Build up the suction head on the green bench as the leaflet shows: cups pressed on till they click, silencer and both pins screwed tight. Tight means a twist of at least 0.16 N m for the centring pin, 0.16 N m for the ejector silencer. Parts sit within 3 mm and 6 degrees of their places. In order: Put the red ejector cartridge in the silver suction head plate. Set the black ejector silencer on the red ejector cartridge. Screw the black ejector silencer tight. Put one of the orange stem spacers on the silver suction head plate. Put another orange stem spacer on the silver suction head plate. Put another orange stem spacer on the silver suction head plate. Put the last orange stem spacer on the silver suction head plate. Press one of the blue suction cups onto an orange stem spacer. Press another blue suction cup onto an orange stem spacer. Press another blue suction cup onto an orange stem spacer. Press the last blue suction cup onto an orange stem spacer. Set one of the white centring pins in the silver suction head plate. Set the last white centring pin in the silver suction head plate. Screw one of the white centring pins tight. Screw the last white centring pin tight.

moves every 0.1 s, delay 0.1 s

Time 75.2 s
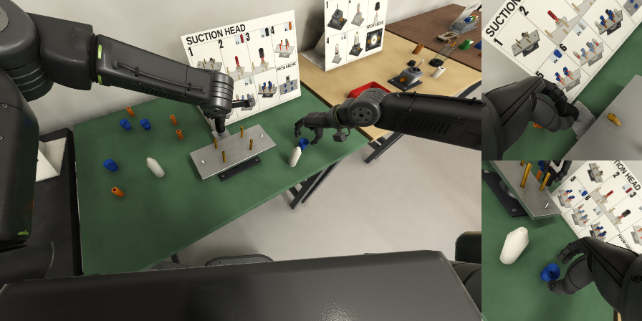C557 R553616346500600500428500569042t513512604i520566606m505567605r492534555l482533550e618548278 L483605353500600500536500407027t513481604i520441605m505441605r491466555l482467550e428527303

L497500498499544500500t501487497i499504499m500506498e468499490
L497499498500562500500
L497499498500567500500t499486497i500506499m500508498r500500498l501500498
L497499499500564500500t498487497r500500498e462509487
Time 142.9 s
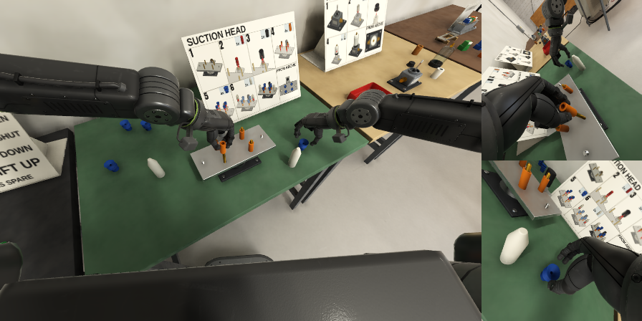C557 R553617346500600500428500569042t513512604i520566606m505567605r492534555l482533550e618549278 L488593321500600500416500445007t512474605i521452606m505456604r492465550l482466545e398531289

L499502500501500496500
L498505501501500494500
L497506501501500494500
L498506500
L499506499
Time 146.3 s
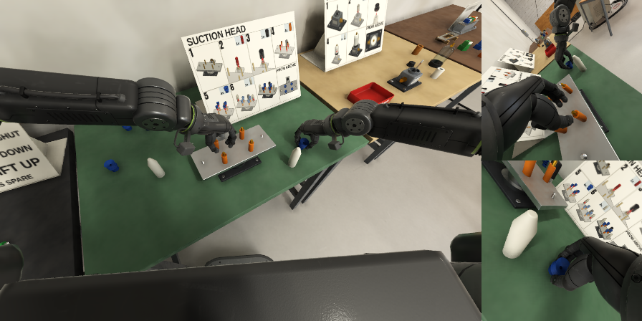C557 R554623346500600500428500569018t513522604i520554606m505551605r492534549l482533544e617551280 L488596322506600501416505445025t512479605i520442605m505443605r492466555l482467550e396535288

Rt502516495r500501499
hold
Rt502517495i498489497m499495497l500501499
Rm499494497r499501499
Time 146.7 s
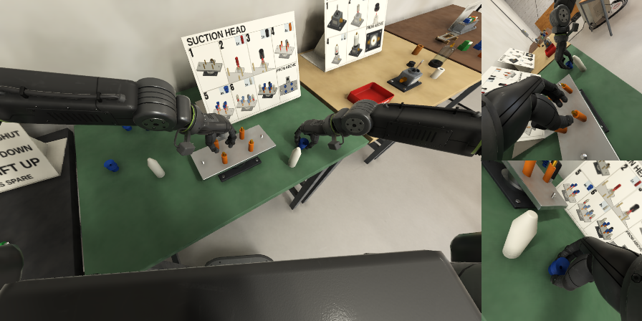C557 R553623346500600500428500569018t513523604i521554606m505552605r492535548l482534544e617551280 L488596322506600501416505445025t512479605i520442605m505443605r492466555l482467550e396535288

hold
R498493498t503517495i497488496m500495498 L494498502500499500500t500505500i500495500m500494500
R497483498500499500500 L486496507500498500500t500508500i500492500m500491500
R488470496500498500500 L473497515500495500500e488498487
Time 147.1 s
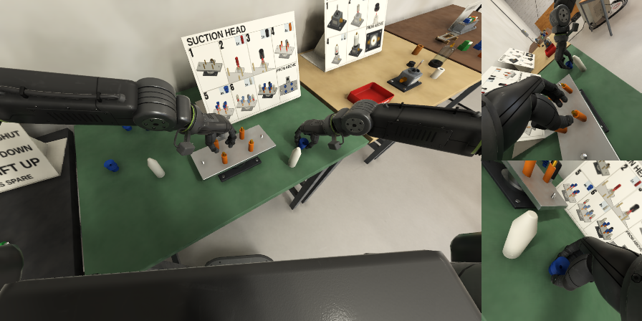C557 R553623346500600500428500569017t512523604i521554606m505551604r491536547l482535543e617551279 L487596322506600501417505445026t512480605i520441605m505441605r492466555l482467550e395535288

R475461492500496500500i498488496m500495498r500501500 L460499522500493501500
R461457488500495500500e492482511 L451503528500491501500
R452458485500493500500 L445505532500490501500
R446461483500493500500 L443508534500490501500e484508482
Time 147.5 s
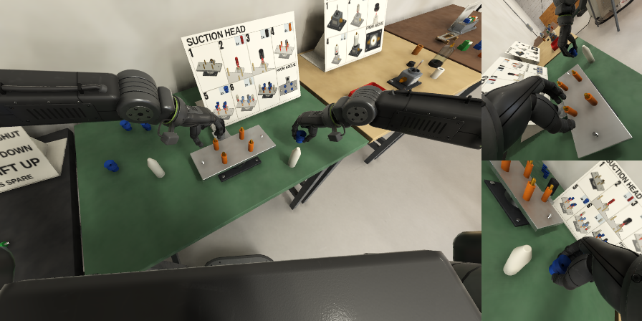C557 R544609344500600500425499566012t513526604i520553605m505547603r491536547l482535543e616545282 L473595331505600501422505438041t512487605i520434605m505434605r492466556l482467550e388536280

R443464482500493500500 L443509535500490502500e486508485
R442467482500493500500 L443510534500490502500e489509488
R443470482500493500500 L444511534500489502500e492510491
R446474482499494500500 L443512534500489502500e495510495
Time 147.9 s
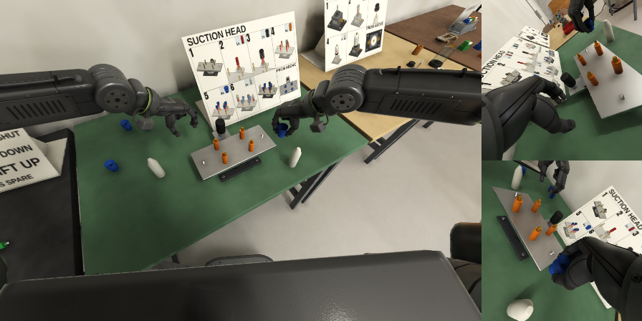C557 R525598338500600501419500559012t513526604i520553606m505547603r491536547l482535543e608539291 L454599343504600501429503429041t512487605i520434605m505434605r492466556l482467550e384540275

R452479484500495500500 L444512534500489502500
R462487487500496501500 L444513533500489502500
R475498491500497501500 L445514533500489502500
R486504494 L447516533500490502500
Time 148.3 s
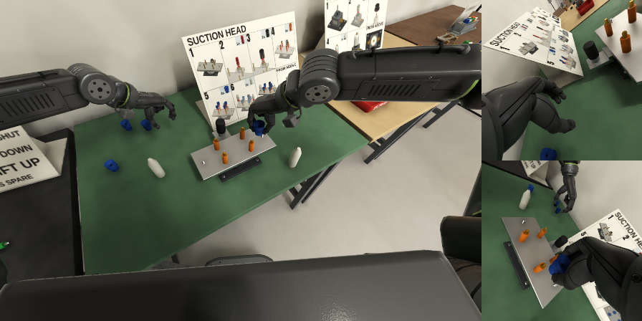C557 R511592333501600500416500555012t513526604i520553606m505547603r491536547l482535543e601534297 L438603353503600500438502422041t512487605i520434605m505434605r492466556l482467550e383542274

R494505497 L449517532500490502500
Rt503515495i498487495m500498499 L454519529500491502500e508512512
L460519524500492501500e509511513
R501500499 L471520518501493501500
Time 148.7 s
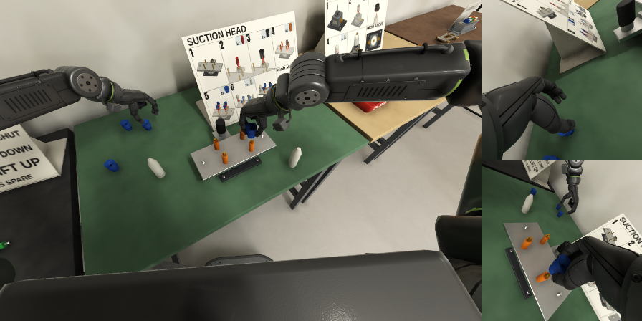C557 R507593332500600500416500554012t513526604i521553605m505547603r491536547l482535543e598535299 L418610365501600500448500415041t512487605i520434605m505434605r492466556l482467550e385548278

L483519511
R501500499 L493516505
L499509501500499501500
L501503499
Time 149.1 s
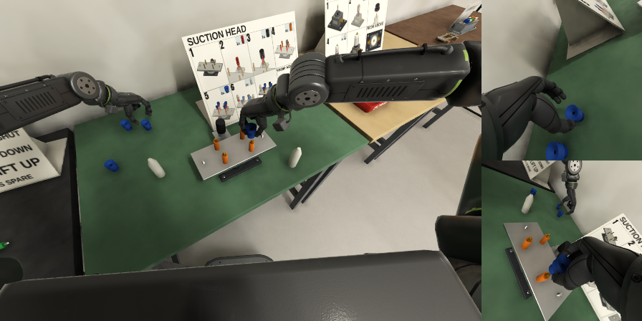C557 R507593332500600500416500554011t513526604i521552605m505547603r491536547l482535543e598535299 L411616369501600500452500412041t512487605i520434605m505434605r492466556l482467550e386551280

hold
hold
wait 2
L502499499
R502500499
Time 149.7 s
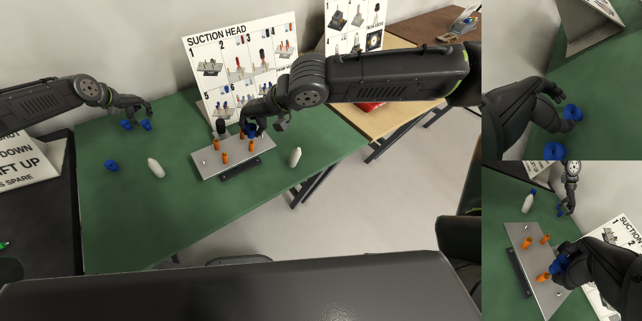C557 R507593332500600500416500554011t513526604i521552605m505547603r491536547l482535543e598535299 L411617369500600500453500412041t512487605i520434605m505434605r492466556l482467550e386551280

L502498499
hold
hold
hold
hold
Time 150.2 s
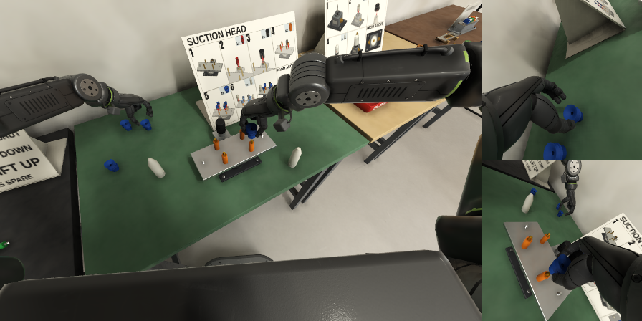C557 R508593332500600500416500553011t513526604i521552605m505547603r491536547l482535543e598535299 L412616370500600500453500412041t512487605i520434605m505434605r492466556l482467550e386551280

R502500500501500504500
R504501501502500507500
R504503501
R503505500502500504500t504515495i497486495
R501507499
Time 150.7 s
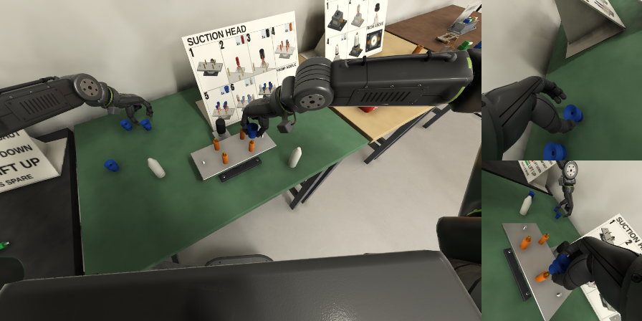C557 R508594333494600502416494553011t513526604i521552605m505547603r491536547l482535543e601538297 L412616370500600500453500412041t512487605i520434605m505434605r492466556l482467550e386551280

R500507499
R500507499
R501507499
R501507499
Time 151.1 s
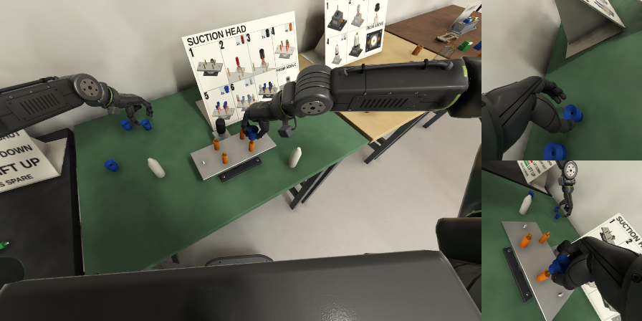C557 R508596333493600503416493553011t513526604i521553605m505547603r491536547l482535543e601539297 L412616370500600500453500412041t512487605i520434605m505434605r492466556l482467550e386551280

R501507499
R501507499
R500507499
R500507499
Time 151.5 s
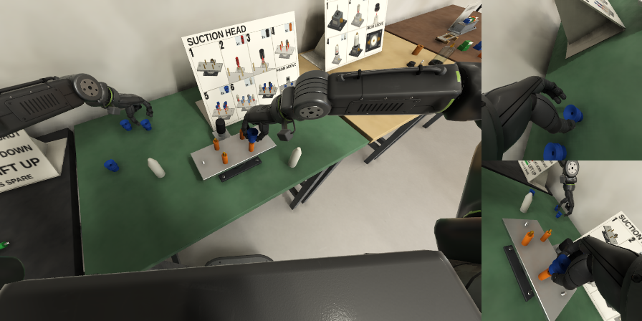C557 R509599333493600503416493553011t513526604i521553605m505547603r491536547l482535543e601540297 L412616370500600500453500412041t512487605i520434605m505434605r492466556l482467550e386551280

R500507499
R501506498
R501506499m500499500
R501505499
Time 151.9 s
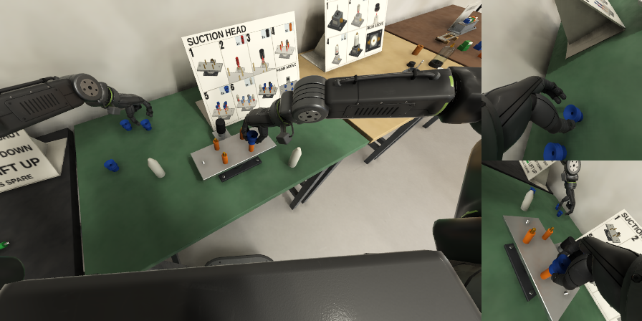C557 R508601333493600503416493553011t513526604i521553605m505547603r491536547l482535543e601542298 L412616370500600500453500412041t512487605i520434605m505434605r492466556l482467550e386551280

R501505499
hold
hold
R500501499 L500507499
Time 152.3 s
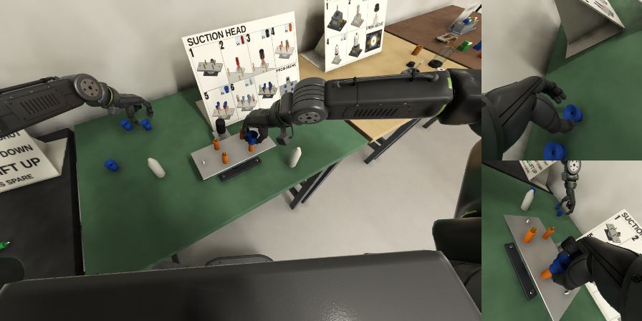C557 R509602333493600503416492553011t513526604i521553605m505546603r491536547l482535543e601542298 L412616370500600500453500412041t512487605i520434605m505434605r492466556l482467550e386551280

R500498499t503511497i497489496 L500514499t500496500i500503500m500503500
R500497499t501504499i499496499 L500517499t500494500i500505500m500505500
R500497499t500499500i500501500m500501500 L500516499t500494500i500505500
R501497499t500499500 L501510499t500495500i500505500m500505500
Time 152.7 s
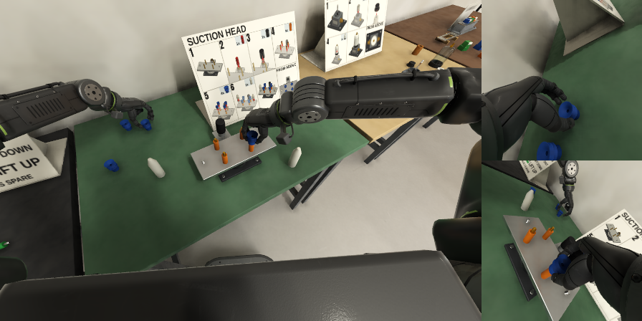C557 R508601333493600502416493553013t513525604i521554606m505547603r491536547l482535543e601542298 L411621369500600500453500412032t512482605i520438605m505438605r492466556l482467550e387553281

R501495499t500499500i500502500m500503500 L501507498t500495500i500505500m500505500
R501488498t500499500i500502500m500503500 Lt500496500i500505500m500505500
R500479498t500495500i500506500m500509501r500499501l500500501 Lt500495500i500505500m500505500
R500471498t500489500i500510499m500516501r500500503 Lt500500499i500501500m500505500
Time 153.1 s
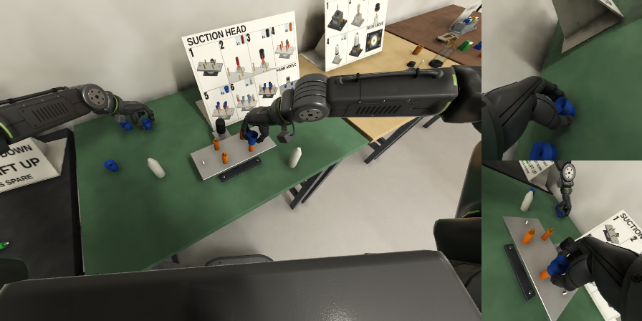C557 R509598333493600503416493553023t512521604i521558606m505553604r491536547l482535543e602541297 L412623369500600500452500412023t512478605i520443606m505443605r492466556l482467550e387554280

R500469498t500489500i499510499m501516501r500499504l500498504 Lt500501500i500499500m501505500
R500478499t500493500i499505500m501509501r500497504l500499503e499487498 Lt501495499i500503499m500501499
R501488499t500499500i499500500m500501500r500498504l501499505 Lt501487497i499507498m500503498r500500498l501500499
Rt500502500m500498500r500499504 Lt501486497l501500498
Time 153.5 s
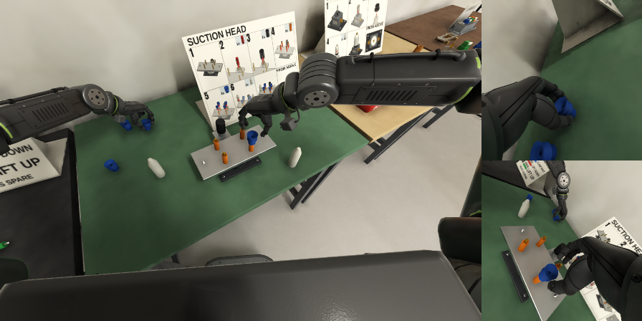C557 R508590333493600503416493553043t512511604i521567605m505567605r491534552l481534546e602537296 L412623369500600500453500412022t513479605i520444605m505445605r492466555l482467550e387554281

R501499499l501499502 Lt501487497i499507499m500505498r500500497
Rl500500501 Li499508498l501500498
Rt500501500r500500501l500500501 Lt501487497m500506498r500500498l500500498
R506498498l500500501 L502494498t502487496r500500498
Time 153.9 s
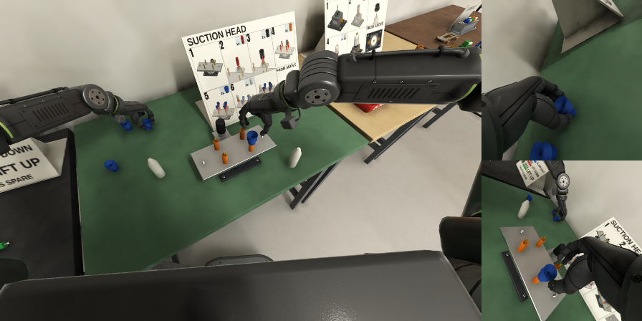C557 R509590333493600503416493553039t513513604i520565605m505565605r491534555l482533549e602536296 L412623369500600500453500412019t512476604i520444606m505445605r492466553l483467547e387554281

R516495498499500499500 L505485498501501500500t502486496r500500498l500500498
R531497496499500498500 L516476495501504500500i499508498r500500498
R547502493499500497500 L531469491500508500500r500500498l500499498
R558510491499500497500 L545468486500511500500t502485496i499509498r500500498e502480502
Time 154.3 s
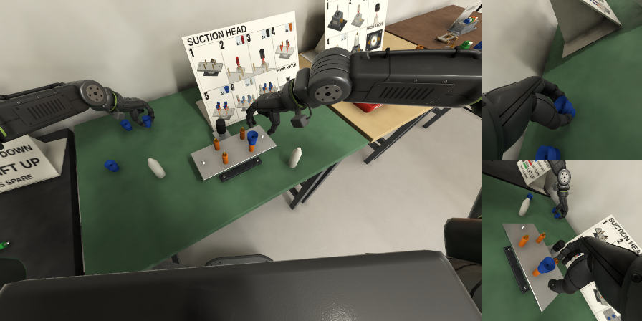C557 R515589332494600502416494553039t513514604i520565605m505565605r491534555l482533550e606536293 L415619369500600500450501413019t512476604i520444605m505446605r492467550l482467545e387552280

R563516491499500497500 L554468484500512500500t502484495i499510497m500507497r500499498l500499498
R559522492498500496500 L558470483500513500500t502483494
R550526494 L559471482499513500500i498510497m499508497l500499499
R535526495499500497500 L559473482499514500500r500499499
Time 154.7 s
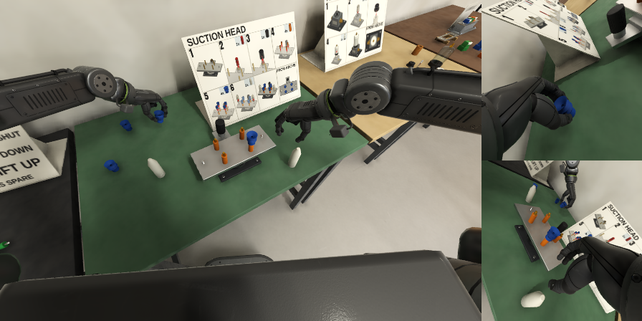C557 R535595330498600501416498554039t513514604i520565605m505565605r491534555l482533550e617542279 L432608364500600501439501421018t512476604i521444605m506446605r492466548l482466543e386546281

R520524497 L560474482499514500500e513485512
R509518498 L560475482500514500500e516485515
L561476482500513499500e519485517
R501503499500500499500 L561477482500513499500m500507497r499499499e521486518
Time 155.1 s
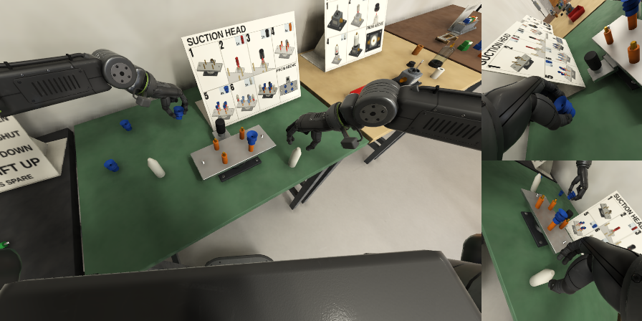C557 R542603329499600500416499553039t513514604i520565605m505565605r491534555l482533550e621546273 L452599358499600500427500432018t512476604i520444605m504446605r492465547l482465543e391540284

L561478481500513499500e524487519
Re499497502 L561479481500514500500e527488520
L562480481500514500500e530489521
L561483482500513500500e532490521
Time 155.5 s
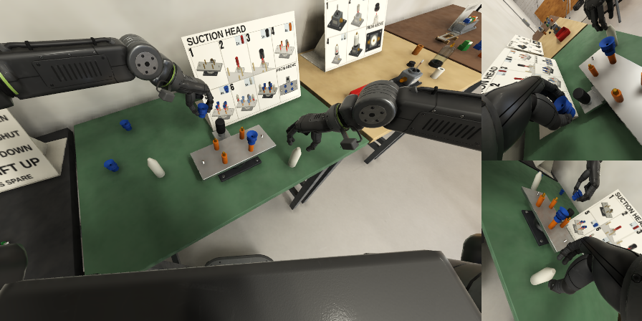C557 R542603329500600500416500553039t513514604i520565605m505565605r491534555l482533550e621546273 L476591352499600501416500446018t512476604i520444605m504446605r491464547l482465543e401534292

L560487482500513499500e534492521
L555493483500512499500
L548500485500510499500
L535507488500508500500
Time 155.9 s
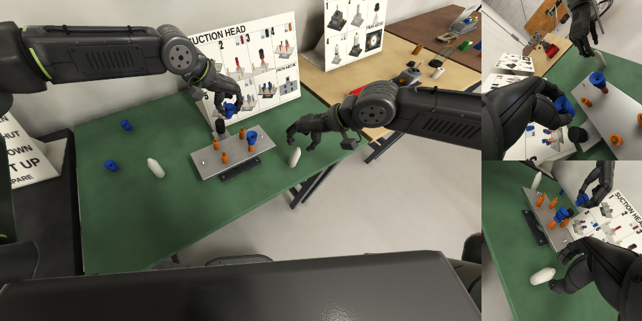C557 R542603329500600500416500553039t513514604i520565605m505565605r491534555l482533550e620546273 L495588346500600500409500458018t512476604i520444605m504446605r491464547l482465543e412532299

L521513493
L509513496500503499500
L502510498
hold
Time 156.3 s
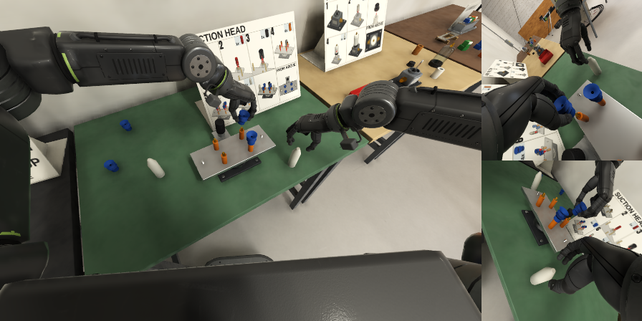C557 R542603329500600500416500553039t513514604i520565605m505565605r491534555l482533550e620546273 L501592345500600500407500463018t512476604i520444605m504446605r491464547l482465543e415534301

L499502498
hold
hold
hold
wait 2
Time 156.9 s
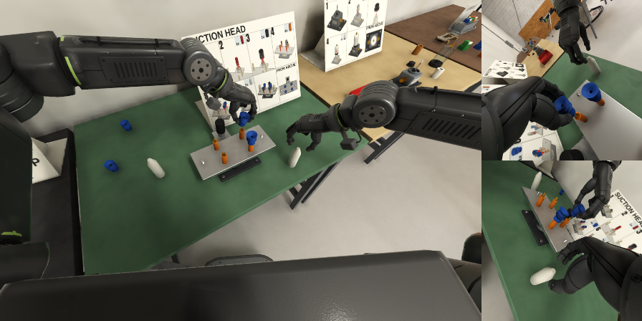C557 R542603329500600500416500553039t513514604i520565605m505565605r491534555l482533550e620546273 L501593345500600500407500463018t512476604i520444605m504446605r491464547l482465543e415535301

R498500499 L497500499
hold
R498499499
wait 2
L498499498500500496500
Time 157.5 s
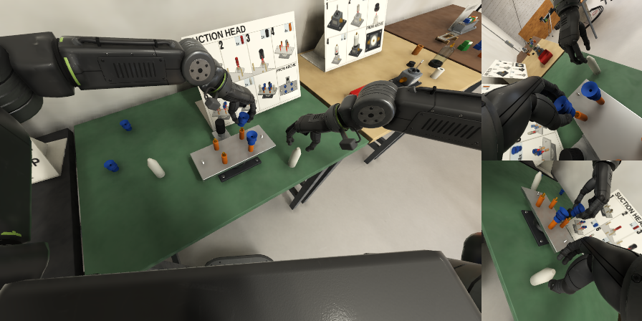C557 R542603329500600500416500554039t513514604i520565605m505565605r491534555l482533550e620546273 L500593345500600500407500463018t512476604i520444605m504446605r491464547l482465543e415535301

L497499498501500488500
L495500498501500481500
L494501499501500477500
L494503499501500480500i499511497e477530490
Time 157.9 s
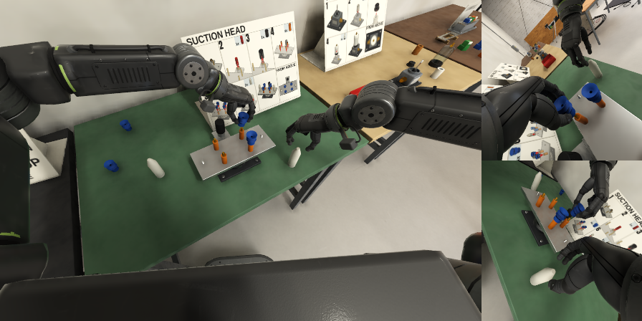C557 R542603329500600500415500553039t513514604i520565605m505565605r491534555l482533550e620546274 L500593344511599501408510463018t512476604i520444605m504446605r491464547l482465543e410539299

L496505499
L499506499
L500506498
L500506499
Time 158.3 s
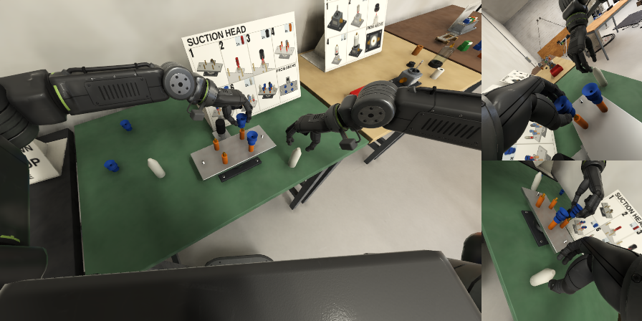C557 R542603329500600500416500553039t513514604i520565605m505565605r491534555l482533550e621546274 L500595345528596502411526463018t512476604i521444605m504446605r491464547l482465543e405547297

L499507499
L499507499
L500507499
L500507499
